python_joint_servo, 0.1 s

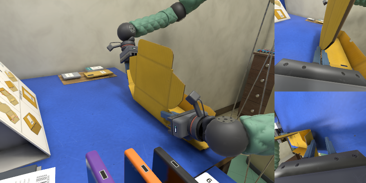R joints 31 45 -51 91 80 -62 16, 733 -245 884, 5 53 -84, 17 -84 -52, 33. L joints 13 24 -31 81 107 -53 88, 714 58 849, 20 -95 -23, -98 -20 -1, 2. Torso joints 945. Base. Camera 980 496 1145, -32 -86 -40, -94 34 3
right.servo_j([0.534, 0.791, -0.892, 1.587, 1.390, -1.085, 0.287])
right.gripper.move(0.033)
left.servo_j([0.228, 0.415, -0.549, 1.409, 1.874, -0.925, 1.531])
left.gripper.move(0.002)
torso.move(0.945)
base.move(0.000, 0.000, 0.000)

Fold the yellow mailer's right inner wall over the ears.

right.servo_j([0.532, 0.807, -0.915, 1.708, 1.192, -1.036, 0.458])
right.gripper.move(0.045)
left.servo_j([0.234, 0.423, -0.567, 1.415, 1.836, -0.899, 1.564])
left.gripper.move(0.000)
